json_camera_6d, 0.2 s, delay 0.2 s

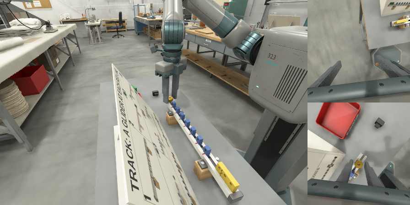R 71 -20 634, 3 83 56, 75 -38 54, 42. L 360 155 66, 3 83 55, -23 -53 82, 128. Base. Camera 416, -3 -83 -55
{"right": {"position": [0.071, -0.020, 0.634], "rotation": [-0.664, -0.402, 0.631, 0.748, -0.385, 0.541], "gripper": 0.042}, "left": {"position": [0.360, 0.155, 0.066], "rotation": [-0.973, 0.153, -0.175, -0.230, -0.532, 0.815], "gripper": 0.128}, "base": [0.000, 0.000, 0.000]}

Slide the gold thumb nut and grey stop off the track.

{"right": {"position": [0.071, -0.020, 0.634], "rotation": [-0.663, -0.401, 0.632, 0.748, -0.385, 0.541], "gripper": 0.000}, "left": {"position": [0.360, 0.155, 0.066], "rotation": [-0.973, 0.152, -0.175, -0.230, -0.531, 0.816], "gripper": 0.128}, "base": [0.000, 0.000, 0.000]}
